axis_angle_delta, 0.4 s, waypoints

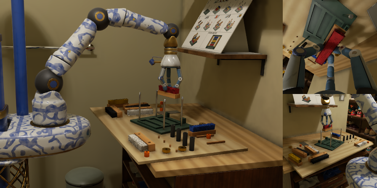R 588 14 184, -1 -11 -99, 93 37 -5, 24, tips 0 -26 147, 12 11 144, -13 11 144. Base. Camera 74 -1382 445, 26 95 -20, 97 -26 3

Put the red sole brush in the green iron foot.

position: -0.1 0.4 -9.2; rotation: 0.05 -0.06 -1.00 1.5; gripper: 0.9; thumb: 0.0 1.0 -0.3; index: -0.5 -0.6 -0.3; middle: 0.3 -0.5 -0.2
base: 0.0 0.0 0.0
